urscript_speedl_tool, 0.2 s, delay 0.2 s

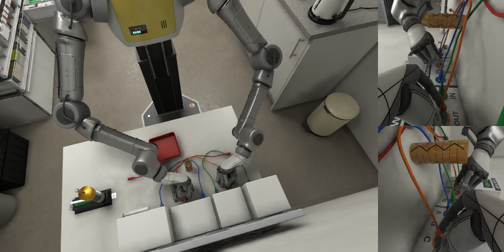R -58 883 100, 21 62 -75, 96 0 28, 0, tips 18 38 122, 20 60 124, 7 48 68, -12 47 60. L 118 882 147, 3 59 -81, 94 26 23, 1, tips 18 -38 122, 20 -60 123, 7 -49 67, -11 -47 60. Base. Camera 1811, -4 90 44, 100 5 0

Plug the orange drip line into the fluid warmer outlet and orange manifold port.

speedl(in_tool([-0.002, -0.002, 0.002, 0.00, 0.00, 0.00]), a=5) # right
rq_move(255) # right
set_thumb([0.000, 0.000, 0.000]) # right
set_index([0.000, 0.000, 0.000]) # right
set_middle([0.000, 0.000, 0.000]) # right
set_ring([0.000, 0.000, 0.000]) # right
speedl(in_tool([0.002, 0.000, 0.003, 0.00, 0.00, 0.00]), a=5) # left
rq_move(255) # left
set_thumb([0.002, -0.025, -0.020]) # left
set_index([0.006, 0.022, -0.023]) # left
set_middle([0.000, 0.000, 0.000]) # left
set_ring([0.000, 0.000, 0.000]) # left
set_base([0.000, 0.000, 0.00])
